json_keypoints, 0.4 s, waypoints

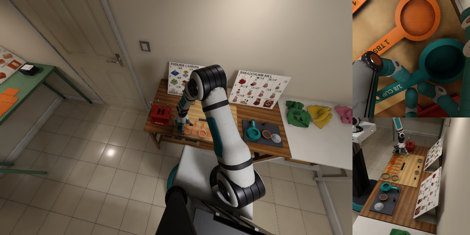R 430 299 49, 1 0 -100, -13 99 0, 17, tips 0 -16 132, 96 -31 141, 10 13 132, -10 14 132, -102 -33 138. Base. Camera 4 210 963, 45 14 -88, 31 -95 0
{"arm": {"points": [429.0, 299.6, 168.5, 432.2, 281.1, 48.5, 427.4, 317.8, 48.5], "thumb": [0.0, -16.4, 132.3], "index": [96.4, -31.1, 141.0], "middle": [9.7, 13.2, 132.2], "ring": [-9.6, 13.7, 131.8], "little": [-102.4, -33.3, 138.2]}, "base": [0.0, 0.0, 0.000]}

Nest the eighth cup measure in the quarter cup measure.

{"arm": {"points": [449.9, 216.9, 186.2, 452.4, 204.2, 66.4, 449.5, 226.5, 66.1], "thumb": [0.0, -14.3, 130.7], "index": [95.6, -30.6, 141.5], "middle": [8.9, 11.5, 130.9], "ring": [-8.8, 11.1, 130.5], "little": [-103.5, -33.3, 137.1]}, "base": [0.0, -0.1, 0.000]}
